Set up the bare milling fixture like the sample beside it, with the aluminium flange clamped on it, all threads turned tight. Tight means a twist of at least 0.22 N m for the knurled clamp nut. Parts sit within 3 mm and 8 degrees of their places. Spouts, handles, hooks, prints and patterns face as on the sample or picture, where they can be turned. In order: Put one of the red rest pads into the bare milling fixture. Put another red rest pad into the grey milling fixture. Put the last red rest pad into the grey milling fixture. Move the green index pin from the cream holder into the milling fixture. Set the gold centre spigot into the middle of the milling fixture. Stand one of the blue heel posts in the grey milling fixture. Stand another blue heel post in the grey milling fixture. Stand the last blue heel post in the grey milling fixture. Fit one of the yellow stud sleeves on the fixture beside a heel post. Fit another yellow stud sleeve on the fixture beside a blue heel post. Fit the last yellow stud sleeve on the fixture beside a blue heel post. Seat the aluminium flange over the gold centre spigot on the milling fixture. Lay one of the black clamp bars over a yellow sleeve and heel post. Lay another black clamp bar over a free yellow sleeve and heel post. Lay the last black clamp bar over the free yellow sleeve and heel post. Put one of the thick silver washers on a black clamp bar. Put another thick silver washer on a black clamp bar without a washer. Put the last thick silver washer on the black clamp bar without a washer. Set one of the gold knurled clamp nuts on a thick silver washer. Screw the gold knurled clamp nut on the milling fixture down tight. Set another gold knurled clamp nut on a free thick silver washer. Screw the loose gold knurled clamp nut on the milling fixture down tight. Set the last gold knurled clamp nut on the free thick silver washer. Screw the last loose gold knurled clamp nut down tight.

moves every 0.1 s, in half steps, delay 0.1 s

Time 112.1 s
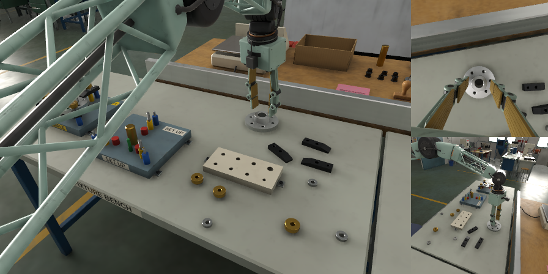C536 R544625471509599508567500426068e489511361

R498534500
R500528500
R500518500
R500508500
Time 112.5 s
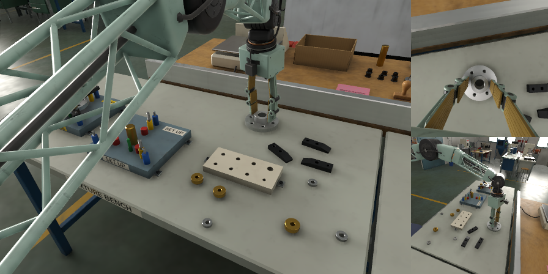C536 R544631471509599508567499426068e489514362

hold
hold
R500498500502500500473
hold
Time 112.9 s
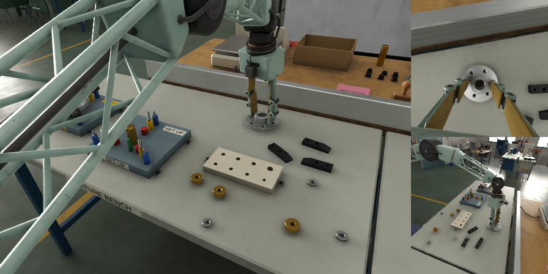C536 R544632471509599508567500426068e489514362

R500498500500500500500
R500500500
hold
hold
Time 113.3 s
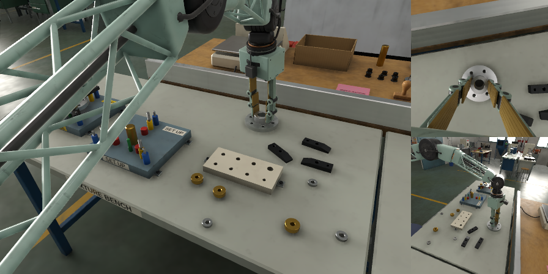C536 R544632471509599508567500426051e489514361

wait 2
R496486499
R488470496
R459450488
R427440477500498500500
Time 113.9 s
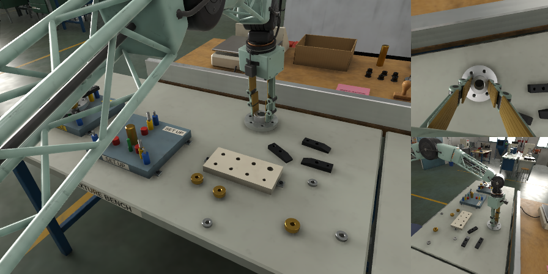C536 R543630471509599508567500426051e488511361

R403440470
R394446464
R390456464495498503500
R390460464
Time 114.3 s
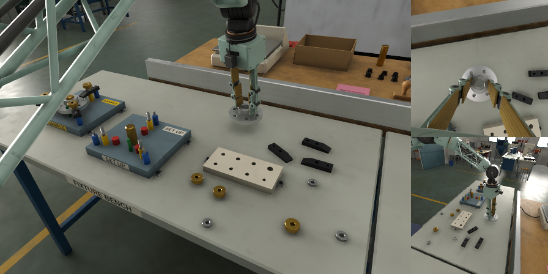C536 R525620466510599510568501426051e477489356

R390460466495498503500
R390464466
R390466466496498501500
R388468465
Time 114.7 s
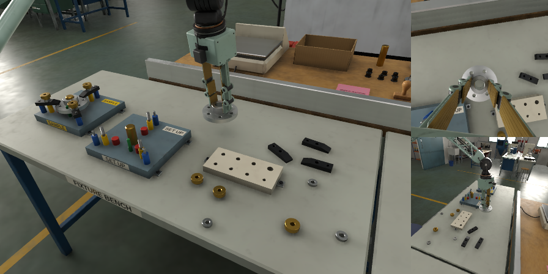C536 R503613459510599510569500427051e464472351

R388470465495498503500
R388472465
R388474465497498504500
R386476465498498502500
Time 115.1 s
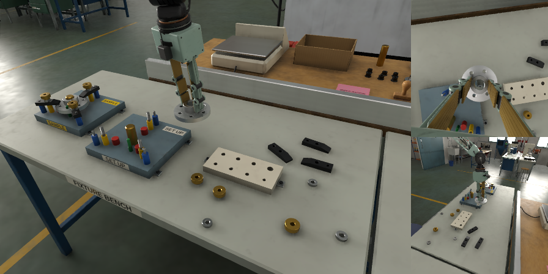C536 R480607452510599510570500428051e451460346

R388476465498498502500
R388478465
R386484465495498503500
R388488465
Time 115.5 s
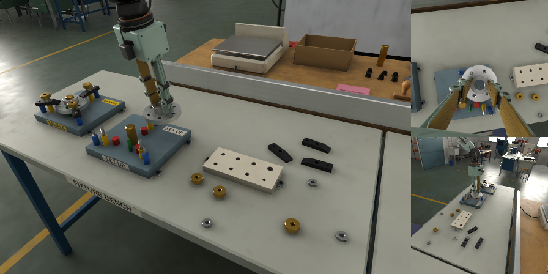C536 R457603444510599510570500429051e437451340

R401500471498498502500
R423510476498498502500
R454518485
R481522495
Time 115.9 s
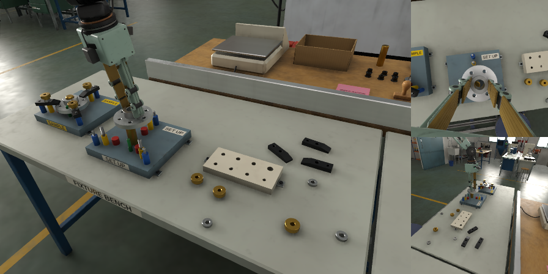C536 R436603438510599509571499430051e426447337

R496514499
R502506500
hold
hold
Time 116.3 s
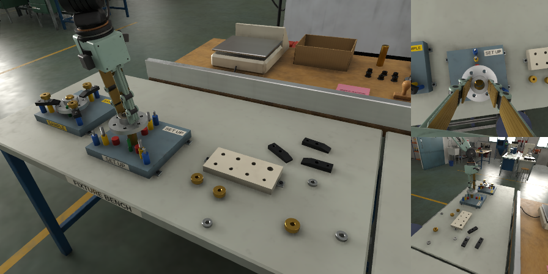C536 R434606437509599508571500430051e425448338

hold
R498504502
R498512502
R500520502
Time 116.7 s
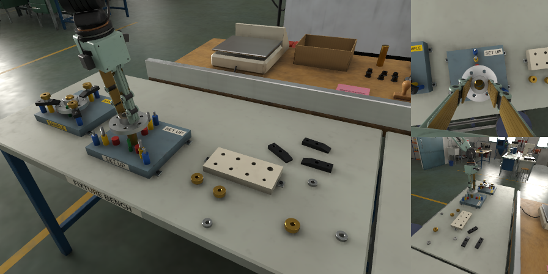C536 R434607438509599508572500430051e425448339

R500524500
R500526500
R500528500
R500528500
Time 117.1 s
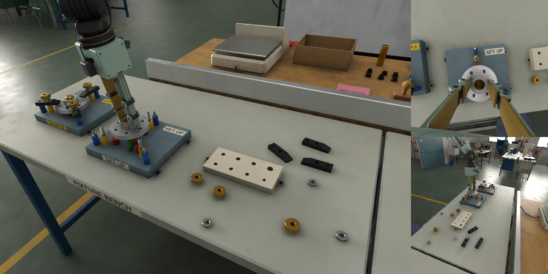C536 R434612438509599508572500430051e425451341

R500532500
R500528500
R500518500
R498506500
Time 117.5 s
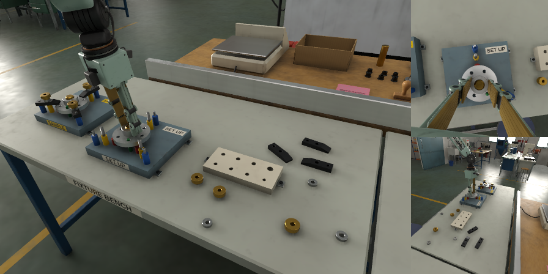C536 R434618438509599509572500430051e425454344

hold
R500502500500500500500
hold
hold
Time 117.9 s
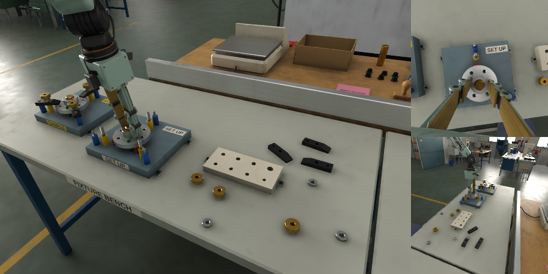C536 R434619438509599509572500430051e425455344

R500498500
R500500500500500500510
hold
hold
hold
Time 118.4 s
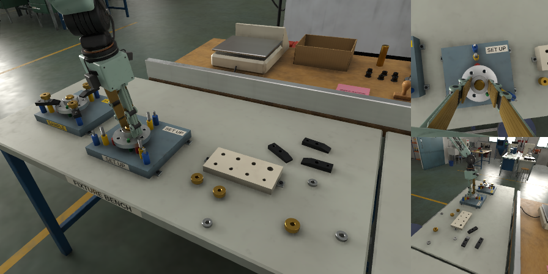C536 R434619438508599509572500430053e426454344

R500496500
R500482500
R502466500500498500500
R512448498500494500500
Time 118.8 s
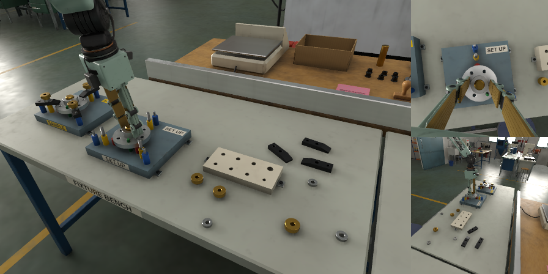C536 R434618438508599509572500430062e425454343

R531444496498488500500
R562450493498478500500
R588464493500472502500
R611480490498466502500
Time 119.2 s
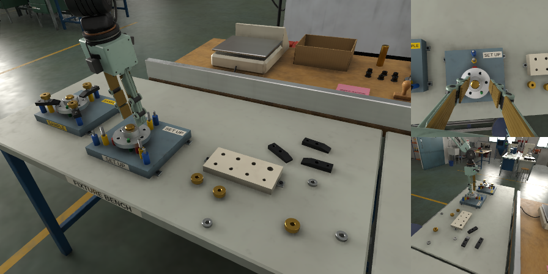C536 R440607437508599510577500437062e429448338

R619488489498464502500
R621502489496464501500
R621506489494464501480
R619510491494464501500
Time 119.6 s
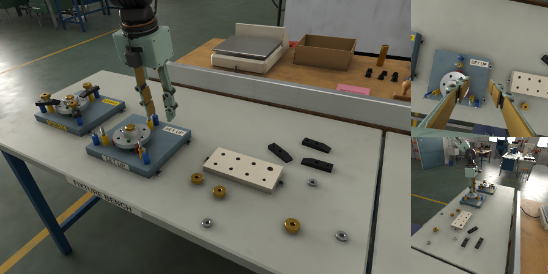C536 R463605435504599510591501458062e444447336

R619514491494464499500
R619516489496464499500
R619522489496464499500
R619524491496464497500
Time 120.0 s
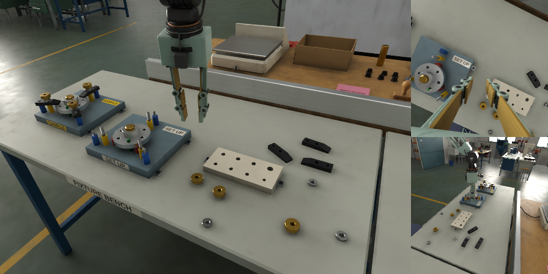C536 R488607433500600506599501483042e460452337

R617526491496464497500
R615528491494464497500
R617530491495464495500
R614532493497464495500
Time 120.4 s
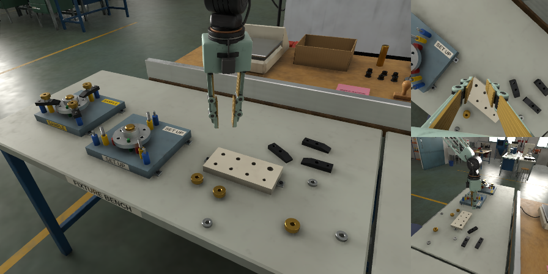C536 R512612430498600502600502509042e475461339

R613534490499466496500
R613540490501466496500
R606544491501466496500
R592546491503472496500
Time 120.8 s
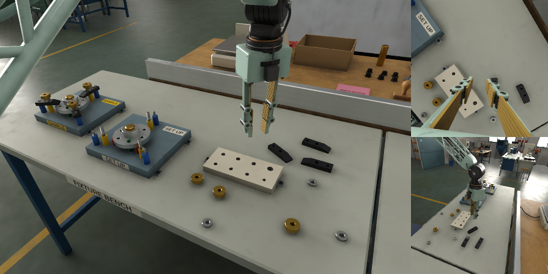C536 R535619428498600499594502534042e489472341

R570546494503478496500
R541538496503486496500
R516530498
R502518500
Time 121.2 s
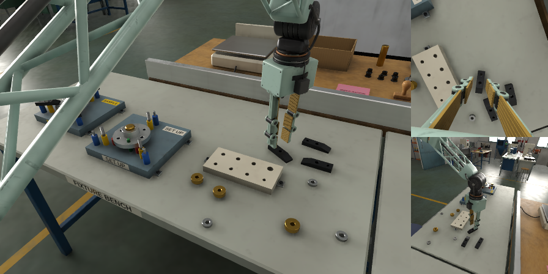C536 R550628427498600500587502550042e499481341

hold
R498502502500500498500
hold
hold
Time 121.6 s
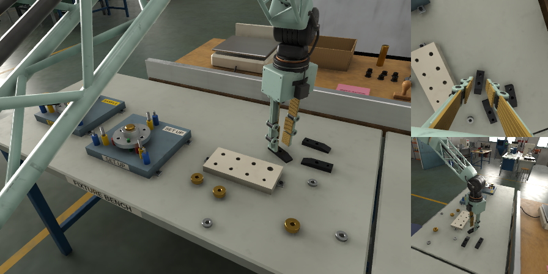C536 R550631427500600500587500550042e499482342

hold
R500506498
R500514498
R500524498
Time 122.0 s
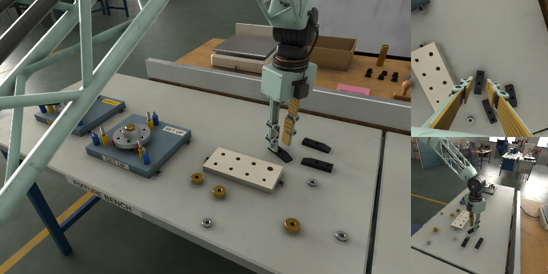C536 R550631427500600500587500550042e499482342

R500526500
R500524500
R500516500
hold
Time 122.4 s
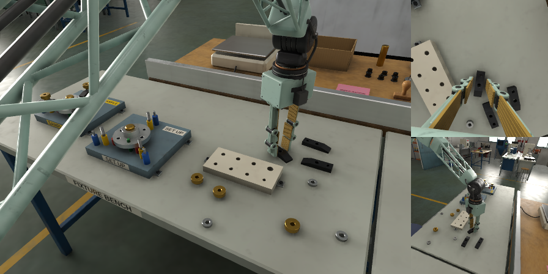C536 R550636426500600500587500550042e499485343

hold
R500500500500500500473
R500500500
hold
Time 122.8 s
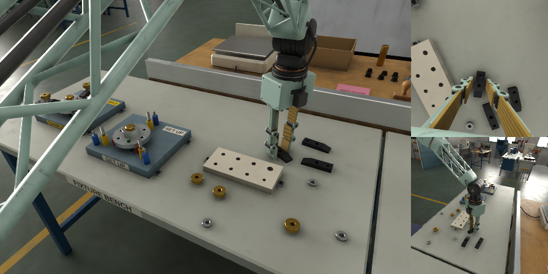C536 R550637426500600500587500550039e500485343

hold
hold
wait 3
R496484501500502500500
R490468502500504500500
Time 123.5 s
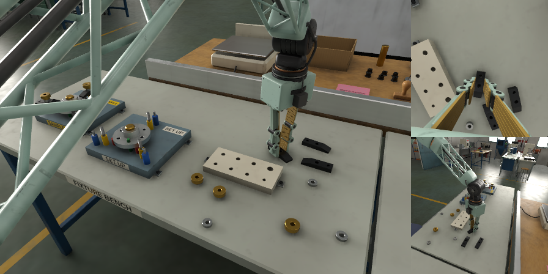C536 R550637426500600500587500550025e500485343

R462452511500512498500
R434448521500520500500
R409448527498524500500
R399452530498526500500
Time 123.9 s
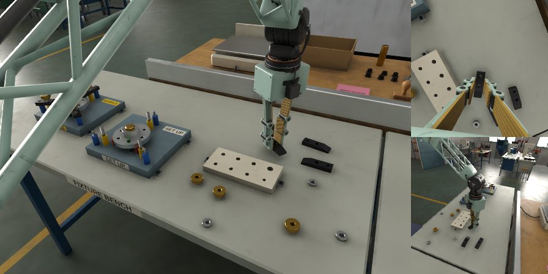C536 R544629429500600501591499542025e494479342

R396460531498528500500
R394462531498530502500
R394466533499530504500
R394466533499530504500
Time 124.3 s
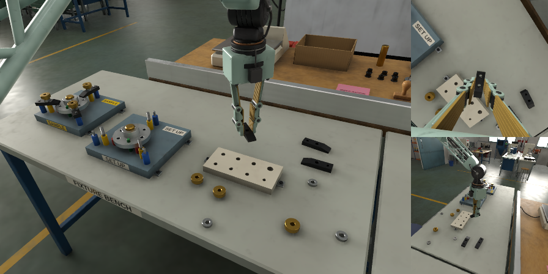C536 R522620435502600500597498524025e480471344

R394468533500530502500
R392470533500530502500
R390472532502528502500
R392474533502528502500
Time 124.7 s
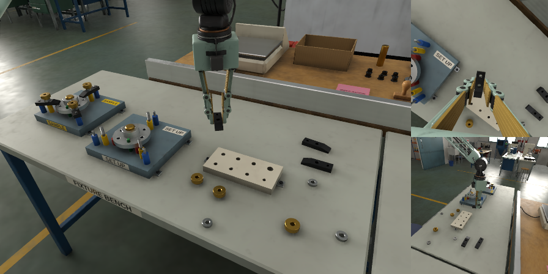C536 R500614442501600500600499502025e467467347

R392476533500530502500
R392476533500530502500
R390480532500530502500
R390480532502530502500
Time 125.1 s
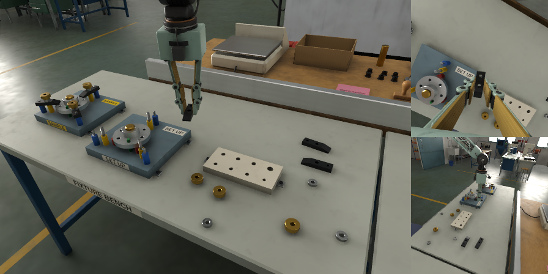C536 R478609449501600500598499481025e454465349

R390488532502530502500
R392492531500528502500
R407502529500524502500
R426512521500520502500
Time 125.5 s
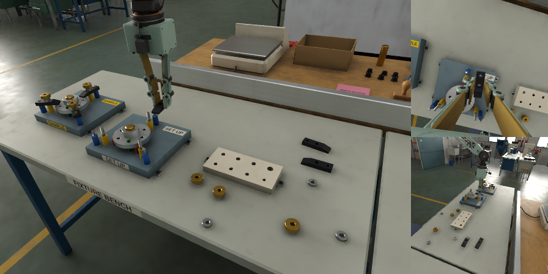C536 R456606455501600500592499460025e441466352

R458520514502512502500
R483520506
R498514500
R500506498
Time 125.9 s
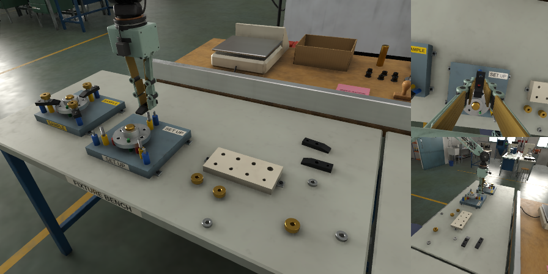C536 R445609459501600499587499451025e435470355

hold
R500500500500502500500
hold
hold
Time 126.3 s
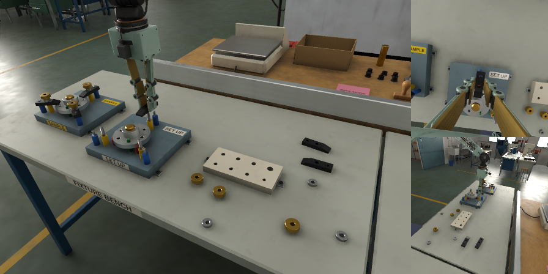C536 R445610459500600500587500451025e436470355

R502504500
R502510500
R500518500
R500520500
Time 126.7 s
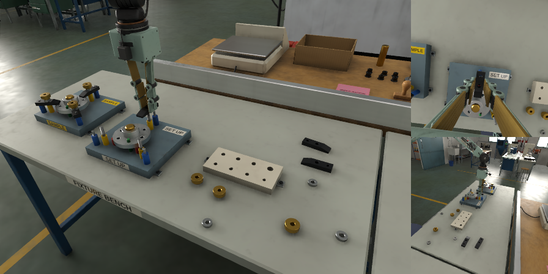C536 R446612459500600500587500451025e436470355

R500520500
R500520500
R500522500
R500524500
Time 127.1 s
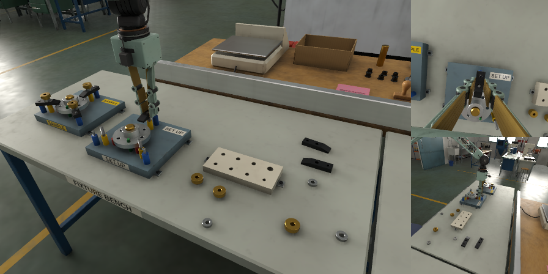C536 R446617459500600500587500451025e436473357

R500520500
R500514500
R500506500
hold
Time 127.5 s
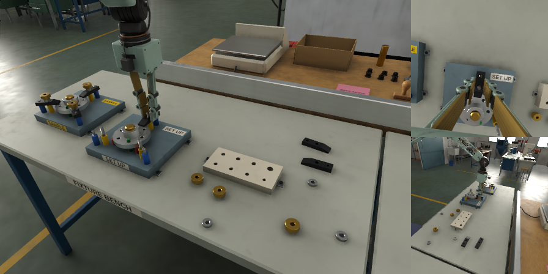C536 R446620459500600500587500451025e436475358

hold
R500500500
R500500500500498500510
R500500500500498500509
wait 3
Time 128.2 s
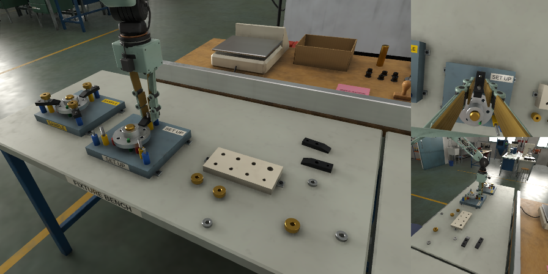C536 R446620459500600500587500451034e436475358

hold
R500496500
R500484500
R500466498
R508450497500498500500
